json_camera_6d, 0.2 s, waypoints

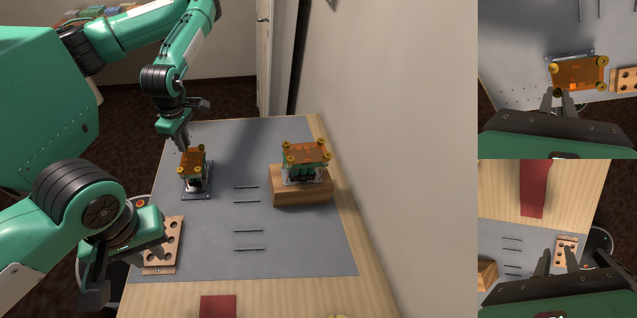R -164 179 414, 7 66 75, -93 31 -18, 28. L -164 -42 679, 7 66 75, -32 73 -61, 19. Base. Camera 592, -7 -66 -75
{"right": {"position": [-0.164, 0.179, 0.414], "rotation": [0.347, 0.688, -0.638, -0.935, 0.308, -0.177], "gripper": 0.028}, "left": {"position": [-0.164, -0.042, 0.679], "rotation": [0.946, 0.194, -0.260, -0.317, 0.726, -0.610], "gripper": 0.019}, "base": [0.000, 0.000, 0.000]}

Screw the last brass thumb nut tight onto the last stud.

{"right": {"position": [-0.164, 0.179, 0.414], "rotation": [0.347, 0.688, -0.638, -0.935, 0.307, -0.177], "gripper": 0.028}, "left": {"position": [-0.165, -0.043, 0.679], "rotation": [0.711, 0.493, -0.502, -0.699, 0.571, -0.431], "gripper": 0.000}, "base": [0.000, 0.000, 0.000]}
